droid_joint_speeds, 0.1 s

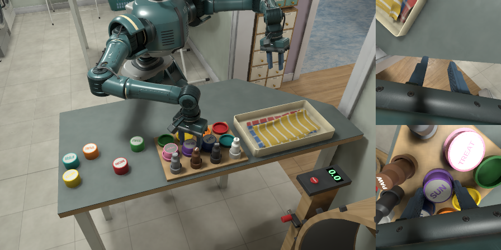R joints 91 58 -94 87 -90 87 -74, 504 -353 48, 0 -1 -100, -97 -22 0, 58. L joints 95 36 -82 91 83 -92 -38, 544 159 144, 25 -1 -97, -97 5 -25, 39. Torso joints 292. Base. Camera 1006 -916 822, -50 55 -67, 75 66 -2

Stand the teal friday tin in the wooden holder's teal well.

[0.06, 0.00, 0.02, 0.00, 0.02, 0.08, 0.00, 0.41, 0.00, 0.00, 0.00, 0.00, 0.00, 0.00, 0.00, 0.65, 0.001, 0.000, 0.000, 0.00]
